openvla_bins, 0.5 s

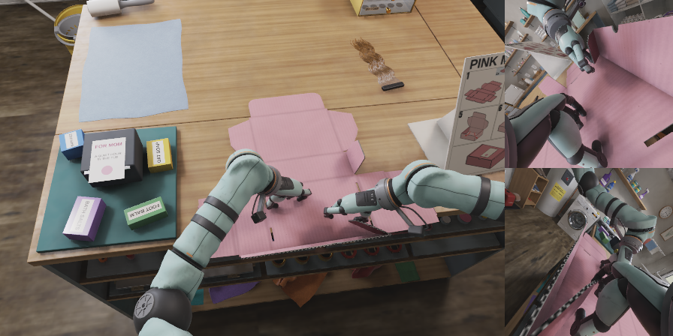R 204 117 786, -14 52 84, -99 -14 -8, 30, tips 12 10 91, 13 69 92, 5 37 63. L 83 87 828, -1 53 85, -95 25 -17, 30, tips 12 -10 91, 13 -69 91, 5 -37 63. Base. Camera 1606, 1 -54 -84

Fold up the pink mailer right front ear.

123 148 114 128 110 101 94 128 128 128 128 128 128 128 128 128 128 128 128 128 128 128 101 128 128 128 128 128 128 128 128 128 128 128 128
